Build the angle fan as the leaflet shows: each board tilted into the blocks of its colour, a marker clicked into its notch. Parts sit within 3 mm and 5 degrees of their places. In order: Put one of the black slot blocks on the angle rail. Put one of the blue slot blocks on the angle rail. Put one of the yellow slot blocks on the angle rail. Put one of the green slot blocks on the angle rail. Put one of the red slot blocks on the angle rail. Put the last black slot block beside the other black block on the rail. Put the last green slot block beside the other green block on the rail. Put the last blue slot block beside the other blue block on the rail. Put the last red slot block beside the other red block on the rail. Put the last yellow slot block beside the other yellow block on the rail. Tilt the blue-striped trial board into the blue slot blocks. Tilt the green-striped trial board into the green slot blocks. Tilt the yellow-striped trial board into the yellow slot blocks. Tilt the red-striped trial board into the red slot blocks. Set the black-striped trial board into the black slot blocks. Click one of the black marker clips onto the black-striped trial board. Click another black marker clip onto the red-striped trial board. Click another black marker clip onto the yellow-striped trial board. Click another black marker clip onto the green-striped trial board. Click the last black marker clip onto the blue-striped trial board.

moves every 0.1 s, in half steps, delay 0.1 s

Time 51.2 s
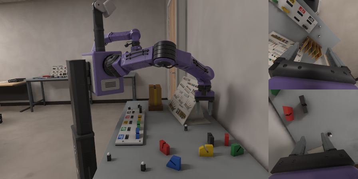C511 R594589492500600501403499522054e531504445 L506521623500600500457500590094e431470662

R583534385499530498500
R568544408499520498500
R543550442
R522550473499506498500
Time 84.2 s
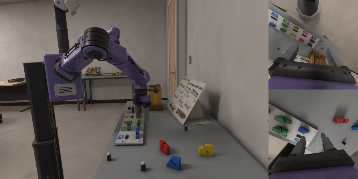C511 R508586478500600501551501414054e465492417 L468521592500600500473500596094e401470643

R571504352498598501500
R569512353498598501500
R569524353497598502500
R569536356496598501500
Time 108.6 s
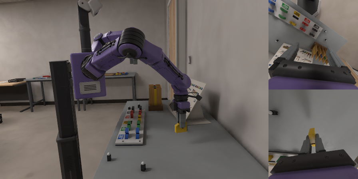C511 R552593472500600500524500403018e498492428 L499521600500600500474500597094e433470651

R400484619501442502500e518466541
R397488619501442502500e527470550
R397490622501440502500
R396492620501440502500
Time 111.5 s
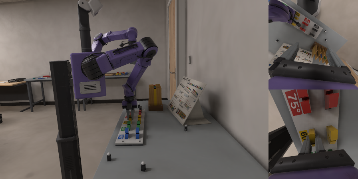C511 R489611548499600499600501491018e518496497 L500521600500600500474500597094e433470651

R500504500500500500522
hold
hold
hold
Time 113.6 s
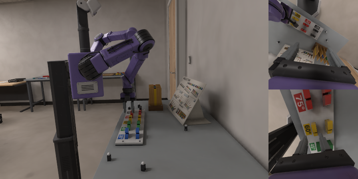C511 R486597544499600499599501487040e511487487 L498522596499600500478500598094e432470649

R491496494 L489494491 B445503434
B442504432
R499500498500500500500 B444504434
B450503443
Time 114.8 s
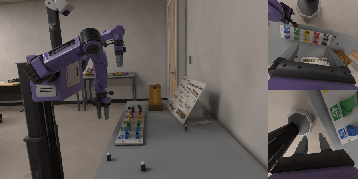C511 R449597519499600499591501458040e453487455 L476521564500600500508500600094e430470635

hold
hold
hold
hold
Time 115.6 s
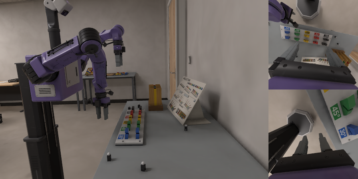C511 R448596518499600500590501457040e453487455 L475521564500600500508500600094e430470635

R524498394500550500500
R526498371499574498500
R527498358499590498500
R526498354499596498500
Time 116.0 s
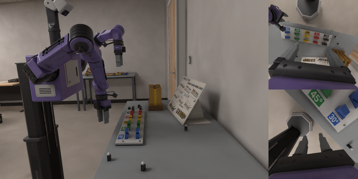C511 R453596500499600500571501430040e448485440 L476521564500600500508500600094e430470635

R529500354499596498500e414498385
R529502354497594499503e409506395
R529506354497594499500e406510409
R529508354498592501500
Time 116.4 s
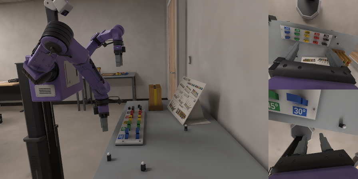C511 R458596474500600501521501402043e433485419 L476521564500600500508500600094e430470635

R528516360498590501500
R527520373498584501500
R524526401497566499500
R521528432497548499500
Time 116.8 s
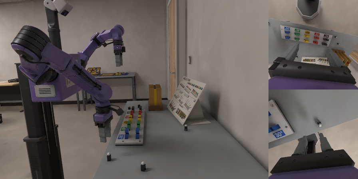C511 R462599450500600501468501405043e418490405 L475521564500600500508500600094e430470635

R514540464497528499500
R506548484
R502540496
R502520499
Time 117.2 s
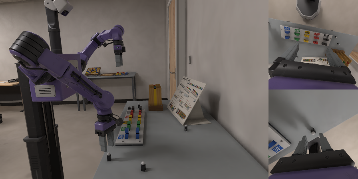C511 R465606444500600500452500412043e417494403 L476521564500600500508500600094e430470635

hold
hold
hold
R500472500
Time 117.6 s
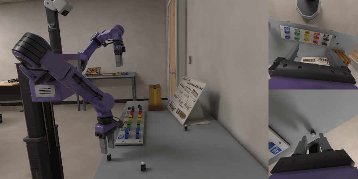C511 R465608444500600500452500412043e418495403 L476521564500600500508500600094e430470635

R500444500
R500430500
R498438501
R498460501
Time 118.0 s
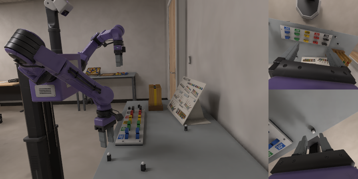C511 R465599443501600500452500412043e414493402 L476521564500600500508500600094e430470635

hold
hold
hold
hold
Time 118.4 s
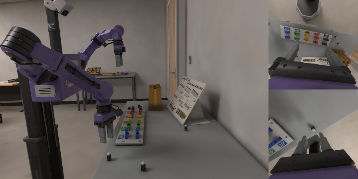C511 R465595444500600500452500412043e411491402 L476521564500600500508500600094e430470635

hold
B501500505
B503500513
B506500523
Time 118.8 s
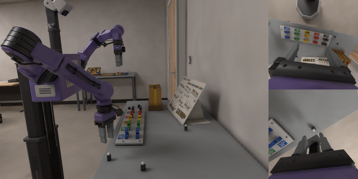C511 R466595444500600500453500412043e412491402 L475521565500600500507500600094e430470635

B508500531
R504500502 L502502503 B510500539
B512500548
L499500503 B514501556
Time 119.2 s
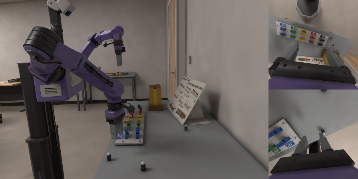C511 R478595454500600500462500407043e426491406 L475521575500600500497500600094e423470639

B515501562
B516501567
L499500503 B517501573
R499498503 B519501578
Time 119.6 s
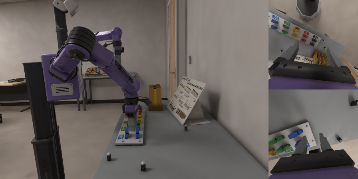C511 R497595475500600500481500402043e454491417 L471521593500600500478500598094e409470646

B520502581
B520502583
R501500502 B520502583
B520502582
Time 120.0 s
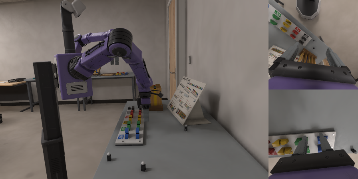C511 R515595506500600500505500400043e487491439 L461521614500600500456500590094e388470651

B519502581
B519502579
B518502576
B517502571
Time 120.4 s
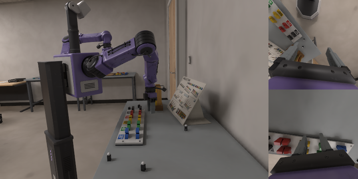C511 R525595540500600500528500404043e513491468 L447521632500600500436500577094e367470651

B515502565
B514501559
B512501552
B510501545
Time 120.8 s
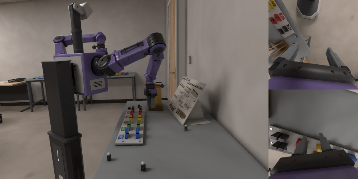C511 R526595567500600500545500411043e529491496 L433521644500600500423500564094e351470647

R501500497 B508501537
B506501528
L501500497 B504501518
R499500496 B502501509
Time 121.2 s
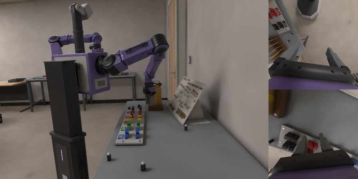C511 R525595581500600500554500416043e535491513 L425521649500600500417500556094e342470643

L503498498
L503498498
hold
hold
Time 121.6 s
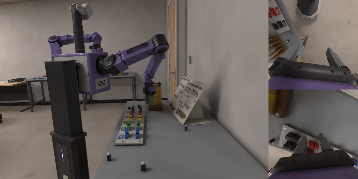C511 R525595581500600500554500416043e536491514 L425521649500600500417500555094e341470643

hold
R507472524500504500500 B500500500
R515444550500512500496
R524414578500522500500
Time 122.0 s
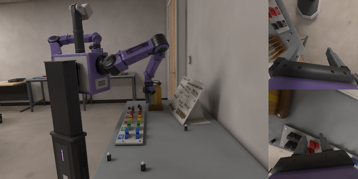C511 R526593584500600500553500415043e536490515 L425521649500600500417500555094e341470643

R528402595500532500494
R530396608500540500500
R533400616500542500497
R534412624500542500500
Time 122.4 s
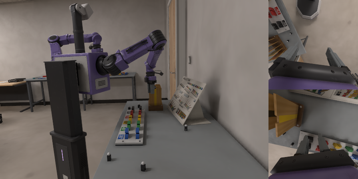C511 R531575601500600500535500406030e534484524 L425521649500600500417500555094e341470643

R536426630500542500500
R537448639501544502500
R539468643502544499500
R538494637502538499500
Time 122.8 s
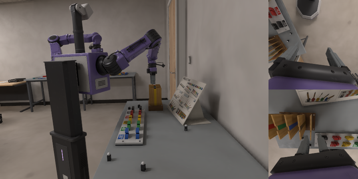C511 R537563624499600499509499400030e530481542 L425521649500600500417500555094e341470643

R534514620502530499500
R525532582502520499500
R516536548
R510528518
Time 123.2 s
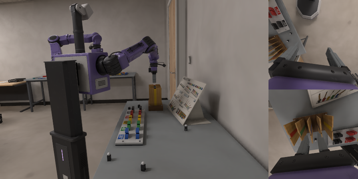C511 R542565644499600499491499400030e523489564 L425521649500600500417500555094e341470643

hold
hold
hold
hold
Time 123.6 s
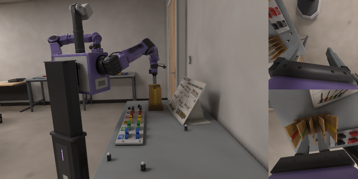C511 R543568645500600500491500400030e523492567 L425521649500600500417500555094e341470643

R501524502500500500495
R499548503
R499566503500498500500
R499566503
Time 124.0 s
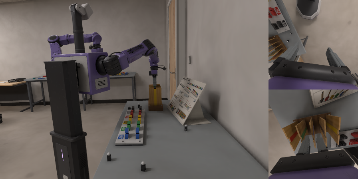C511 R543573645500600500491500400025e523493567 L425521649500600500417500555094e341470643

R500564500
R500558500
R499542498
R500528500502500499488
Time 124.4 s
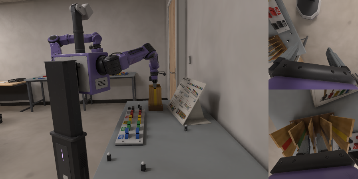C511 R543584646500600500492500400025e524499569 L425521649500600500417500555094e341470643

hold
R500506500
hold
R500500500500500500487
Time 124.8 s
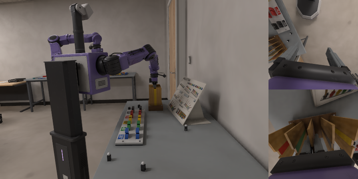C511 R543587646500600500492500400013e524501570 L425521649500600500417500555094e341470643

hold
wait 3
R500498500
R500492500
R500464500
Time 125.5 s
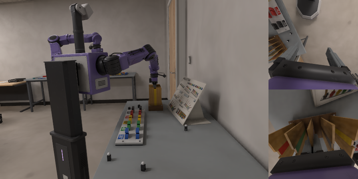C511 R543587646500600500492500400009e524501570 L425521649500600500417500555094e341470643

R500432500
R500414500e492452488
R494416499e489452491
R472432502
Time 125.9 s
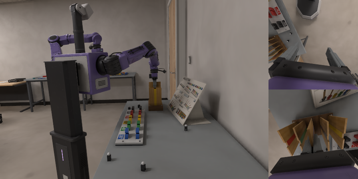C511 R543576646500600500492500400009e524496568 L425521649500600500417500555094e341470643

R446446506
R407456510
R378460509
R368468496
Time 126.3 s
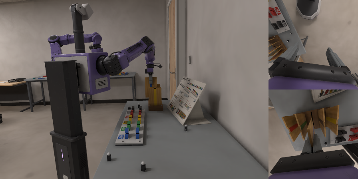C511 R532566647500600500492500400009e521488567 L425521649500600500417500555094e341470643

R376478478
R398494444
R417504414
R438512399
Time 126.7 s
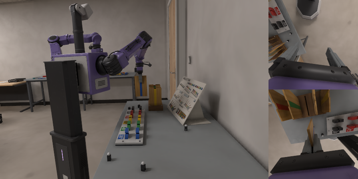C511 R511563641501600500492500400009e518480564 L424521649500600500417500555094e341470643

R454512408
R473508439
hold
hold
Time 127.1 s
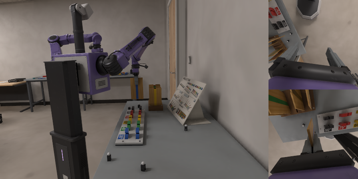C511 R503564627500600501492501400009e522475553 L425521649500600500417500555094e341470643

hold
hold
hold
hold
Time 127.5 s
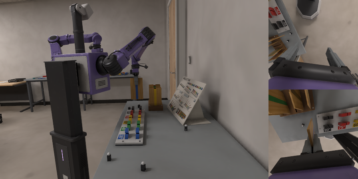C511 R503565627500600500492500400009e522475552 L425521649500600500417500555094e341470643

hold
R502500499
hold
hold
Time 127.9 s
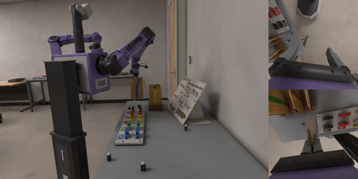C511 R503565627500600500492500400009e522475552 L425521649500600500417500555094e341470643

hold
hold
B500500498
B499500494
B499500487
